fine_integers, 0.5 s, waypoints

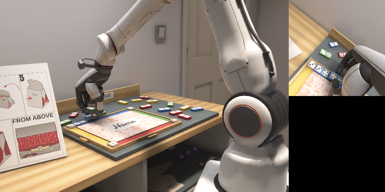R 639 -198 46, -8 3 -100, 93 -36 -9, 9, tips 25 44 155, 25 85 157, 9 64 89, -14 61 80, -31 59 72. Base. Camera 50 648 372, 39 -89 -24, -92 -40 -2
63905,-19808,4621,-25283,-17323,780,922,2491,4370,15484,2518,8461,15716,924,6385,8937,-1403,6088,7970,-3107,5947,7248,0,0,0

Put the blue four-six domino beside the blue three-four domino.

63861,-19861,4281,-25247,-17151,710,0,2540,5040,15232,2636,7783,15416,927,6319,9015,-1422,6130,7948,-3055,5945,7247,0,-2,0
